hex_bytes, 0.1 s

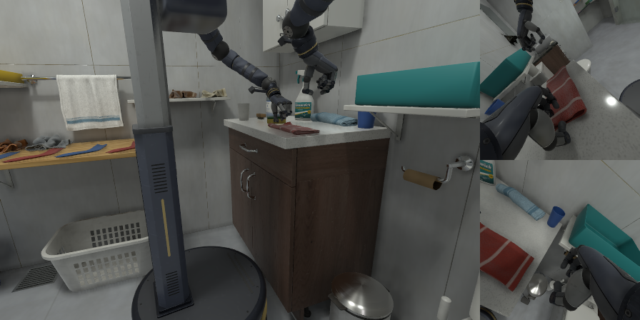R 247 7 787, -3 100 8, 94 0 33, 16, tips 17 25 107, 17 68 108, 7 44 74, -10 40 66, -22 39 59. L 177 118 1062, 7 98 -20, -32 22 92, 16, tips 17 -25 106, 17 -69 107, 7 -44 74, -10 -40 66, -21 -39 59. Base. Camera 1000, -1 26 97, 100 3 0

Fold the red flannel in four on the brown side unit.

800800800800800800D3F8008008008008008008008008008008008008008008007FE808832800800800D51800800800800800800800800800800800800800800800800800800
